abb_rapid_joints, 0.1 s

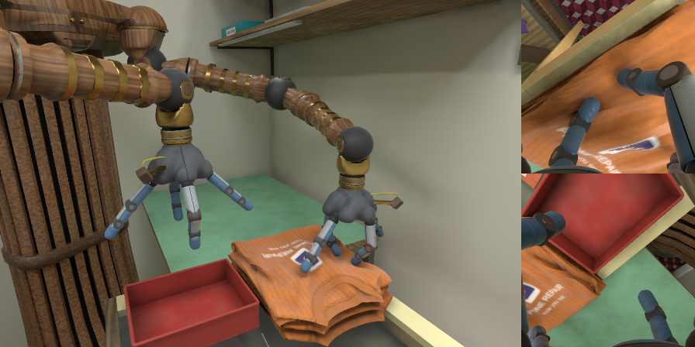R joints 40 91 -100 129 84 -82 -56, 505 -91 1078, 0 0 -100, -82 58 0, 129, tips 0 -75 179, 146 0 158, 0 74 179, -146 0 157. L joints 32 78 -101 75 83 -76 -158, 784 173 944, -2 -3 -100, 92 -39 -1, 35, tips 0 28 179, 145 0 158, 1 -27 179, -146 0 157. Torso joints 451. Base. Camera 969 -572 1377, -48 83 -28, 87 49 -3
T_ROB_R: MoveAbsJ [40.1,90.9,-100.2,128.6,83.9,-81.6,-55.7], vmax, fine, tool0;
T_ROB_R: g_MoveTo 129.3;
T_ROB_R: Set_thumb [0.0,-75.0,179.2];
T_ROB_R: Set_index [145.6,0.0,157.8];
T_ROB_R: Set_middle [0.2,73.9,179.3];
T_ROB_R: Set_ring [-146.3,-0.1,157.3];
T_ROB_L: MoveAbsJ [31.8,78.2,-100.6,74.9,82.9,-76.5,-158.2], vmax, fine, tool0;
T_ROB_L: g_MoveTo 35.3;
T_ROB_L: Set_thumb [0.0,27.8,178.9];
T_ROB_L: Set_index [145.4,-0.1,157.8];
T_ROB_L: Set_middle [1.4,-27.0,178.6];
T_ROB_L: Set_ring [-146.1,0.1,157.4];
Set_torso [451.3];
Set_base [0.0,0.0,0.0];

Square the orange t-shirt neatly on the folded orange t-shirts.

T_ROB_R: g_MoveTo 129.8;
T_ROB_R: Set_thumb [0.0,-75.2,179.2];
T_ROB_R: Set_index [145.6,0.0,157.7];
T_ROB_R: Set_middle [0.2,74.3,179.3];
T_ROB_R: Set_ring [-146.3,-0.1,157.5];
T_ROB_L: MoveAbsJ [31.8,78.1,-100.6,75.1,82.9,-76.3,-157.9], vmax, fine, tool0;
T_ROB_L: g_MoveTo 38.2;
T_ROB_L: Set_thumb [0.0,28.2,178.6];
T_ROB_L: Set_index [145.8,-0.1,157.5];
T_ROB_L: Set_middle [-1.7,-30.3,179.9];
T_ROB_L: Set_ring [-146.4,0.2,157.7];
Set_base [-0.1,0.0,0.0];
